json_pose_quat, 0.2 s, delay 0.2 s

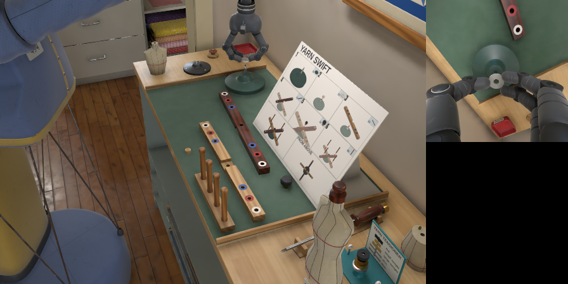R 735 307 113, -1 -1 -100, -99 16 1, 19, tips 0 -24 159, 15 18 161, -15 17 161. Camera 760 -1192 862, -8 80 -60, 100 8 -2
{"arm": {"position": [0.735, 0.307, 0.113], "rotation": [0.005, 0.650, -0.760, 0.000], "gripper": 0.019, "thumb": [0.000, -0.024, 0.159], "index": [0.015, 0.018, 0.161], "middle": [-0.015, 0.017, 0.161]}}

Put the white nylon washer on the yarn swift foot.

{"arm": {"position": [0.738, 0.308, 0.108], "gripper": 0.004, "thumb": [0.000, -0.020, 0.157], "index": [0.015, 0.015, 0.159], "middle": [-0.015, 0.014, 0.159]}}
